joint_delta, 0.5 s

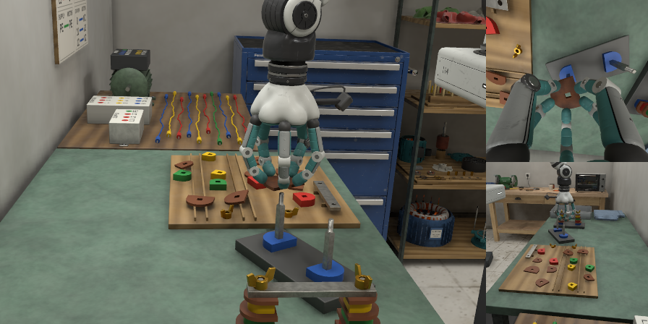R joints -22 33 111 0 36 -24, 522 187 146, 0 0 -100, 70 72 0, 43, tips 0 -31 145, 28 -5 145, 20 20 145, -19 23 146, -28 -10 146. Torso joints 763. Base. Camera 671 1071 451, -9 -95 -31, -100 9 4

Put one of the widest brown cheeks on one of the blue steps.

R501536494500470499484t500507497i489500495m489493494r509491495l513506494 B500500500
